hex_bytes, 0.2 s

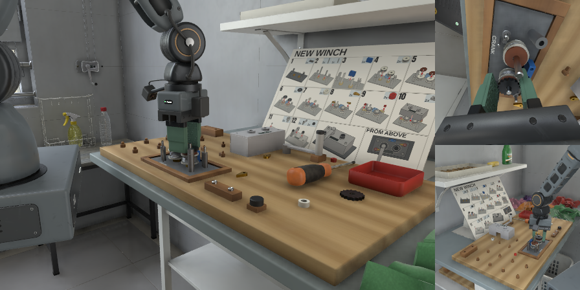R -65 149 624, 0 100 1, 47 0 88, 34. Camera 219, 0 24 97, 100 0 0

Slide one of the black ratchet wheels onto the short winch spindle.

7FE8027FA7FE7FE81C7AC
